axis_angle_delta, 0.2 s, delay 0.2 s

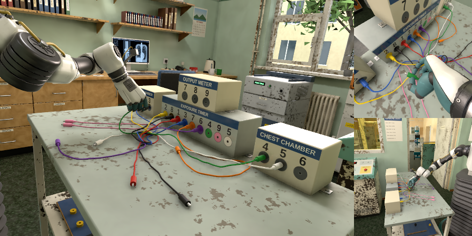R 405 -506 878, 52 17 -84, -22 -92 -33, 2, tips 17 35 106, 19 58 108, 7 45 63, -10 43 56, -22 42 51. Base. Camera -411 -900 1109, 92 27 -27, 30 -95 8

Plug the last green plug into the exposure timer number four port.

position: 0.1 -1.6 0.4; rotation: 0.31 -0.13 -0.94 6.1; gripper: 0.0; thumb: 0.3 1.0 -0.6; index: 0.1 -1.1 -0.7; middle: 0.0 0.1 -0.1; ring: 0.0 0.1 -0.1; little: 0.0 0.0 0.0
base: 0.0 0.0 0.0
